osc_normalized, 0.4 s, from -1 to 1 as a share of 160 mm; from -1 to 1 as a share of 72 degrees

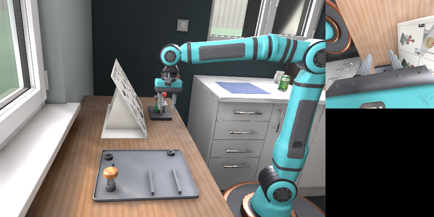R 590 -144 125, 0 0 -100, 100 1 0, 46. Camera 784 800 473, -17 -92 -35, -98 16 8

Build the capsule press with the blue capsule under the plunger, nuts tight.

[0.022, 0.550, -0.175, -0.002, 0.001, 0.007, 0.21]
